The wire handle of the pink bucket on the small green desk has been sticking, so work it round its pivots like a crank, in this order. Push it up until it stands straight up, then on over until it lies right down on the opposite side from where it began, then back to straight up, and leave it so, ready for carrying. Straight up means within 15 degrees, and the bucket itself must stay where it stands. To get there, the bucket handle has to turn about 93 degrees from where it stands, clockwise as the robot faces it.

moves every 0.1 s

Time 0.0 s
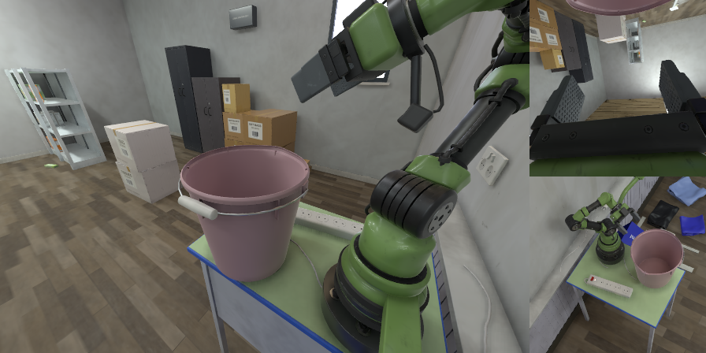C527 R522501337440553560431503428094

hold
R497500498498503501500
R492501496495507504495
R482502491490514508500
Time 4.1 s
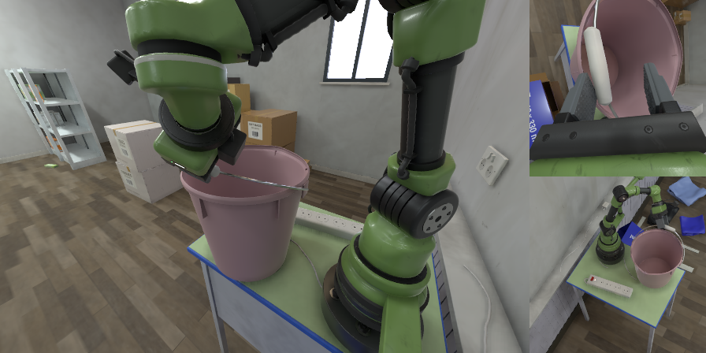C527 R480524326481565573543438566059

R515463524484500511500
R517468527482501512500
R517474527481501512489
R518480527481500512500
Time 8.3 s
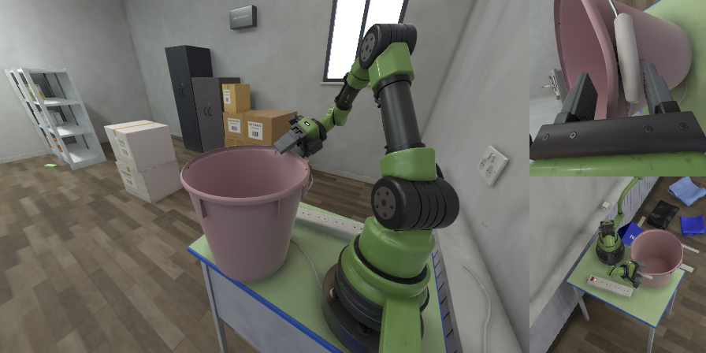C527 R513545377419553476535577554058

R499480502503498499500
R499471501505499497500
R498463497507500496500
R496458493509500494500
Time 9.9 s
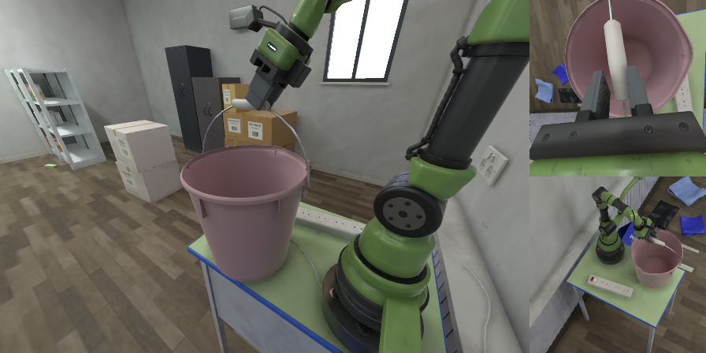C527 R498509352450583524552507585025

R491499485509500495500
R493499490506500497500
hold
hold
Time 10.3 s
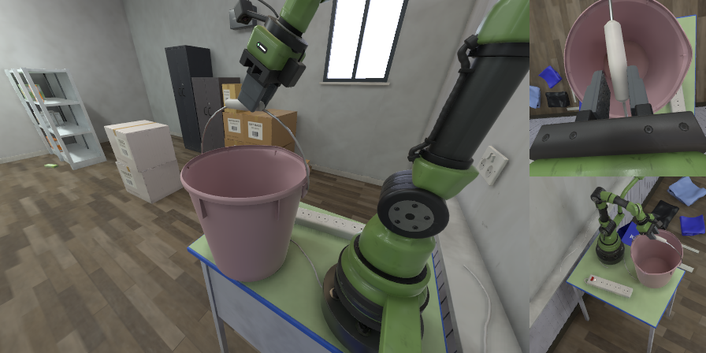C527 R496509349453583530553499585025

hold
hold
R500500500500500500516
hold
hold
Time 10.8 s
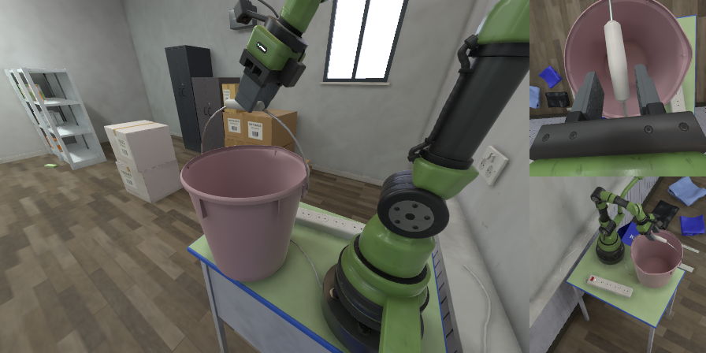C527 R495509349453583530553499585041

hold
R501498499500500500524
R502494498
R504486497500500500532
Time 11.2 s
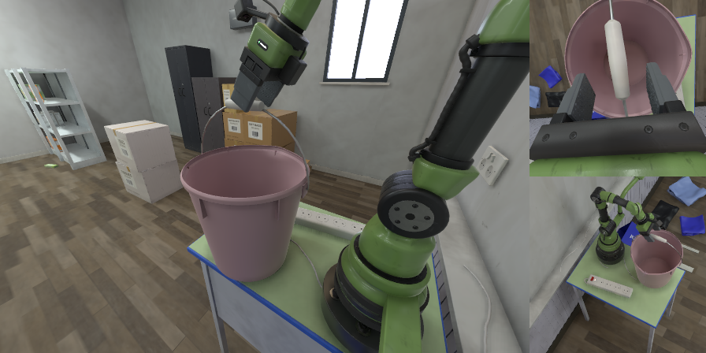C527 R496507349453583530553499585075

R506477496
R508469495
R509465495
R509466495
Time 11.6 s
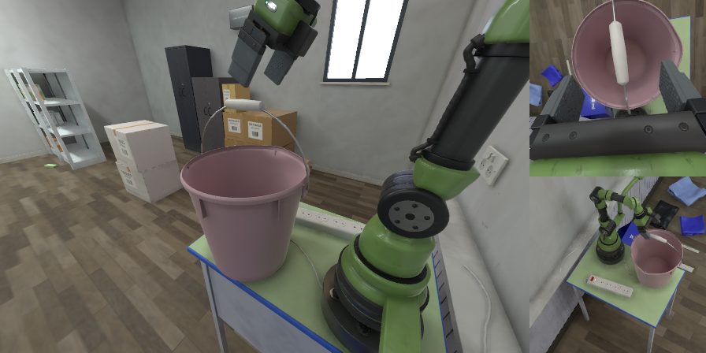C527 R498498347453583530553499585094

R507472496
R505480497
R502488498
hold
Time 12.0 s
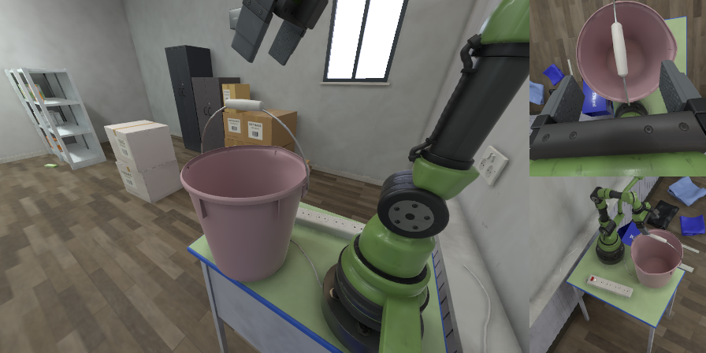C527 R500490346453583530553499585094

hold
hold
hold
hold
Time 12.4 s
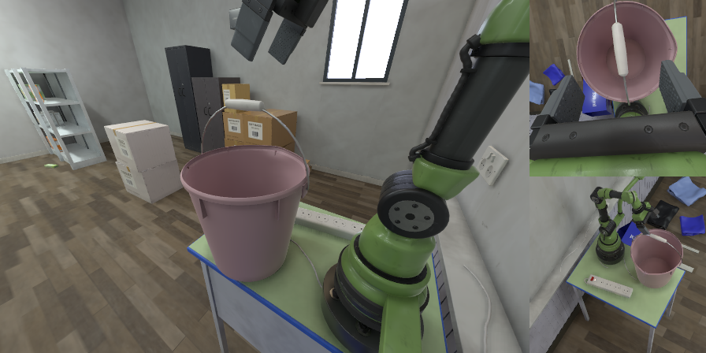C527 R500490346453583530553499585094

hold
hold
hold
hold
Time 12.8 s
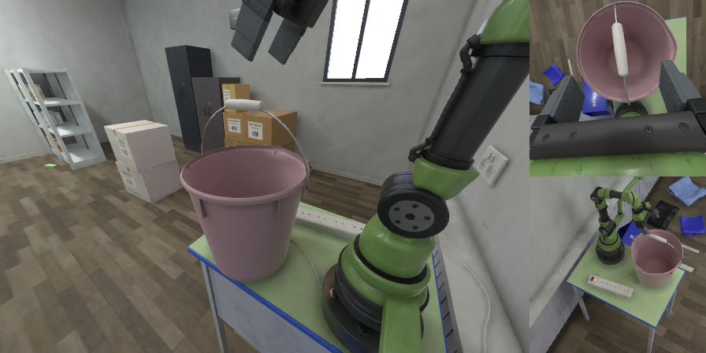C527 R500490346453583530553499585094

done
